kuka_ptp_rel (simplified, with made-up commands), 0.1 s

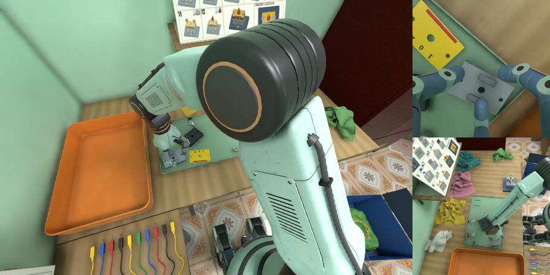R joints -35 27 97 -9 60 -64, 363 257 72, -16 -15 -98, -26 96 -10, 44, tips 0 -30 147, 26 15 147, -26 15 146. Torso joints 196. Base. Camera 47 197 633, 55 -10 -83, -18 -98 0

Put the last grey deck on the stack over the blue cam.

PTP_REL {A1 -0.07, A2 -0.24, A3 0.55, A4 -0.31, A5 -1.65, A6 -0.16}
GRIP(71.2)
SET_thumb({thumb_x 0.0, thumb_y -12.0, thumb_z 0.0})
SET_index({index_x 10.0, index_y 6.0, index_z 0.0})
SET_middle({middle_x -10.0, middle_y 6.0, middle_z 0.0})
